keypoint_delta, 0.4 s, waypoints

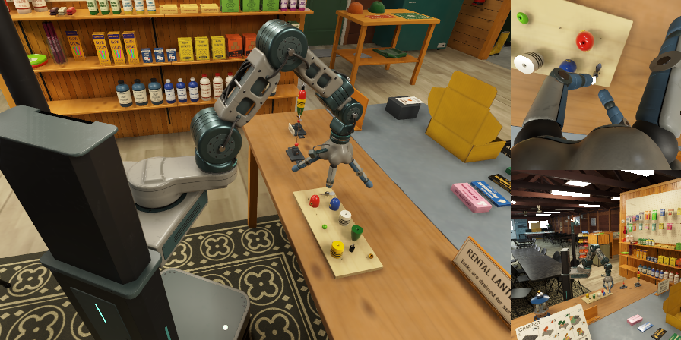R 267 642 799, 0 100 0, 32 0 95, 21, tips 0 -21 157, 124 0 138, 0 19 157, -124 0 138. Base. Camera 1505, 1 60 80, 100 -2 0

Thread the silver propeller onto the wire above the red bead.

R500551500498500496501500505t500500500i500500499m500501501r500500499
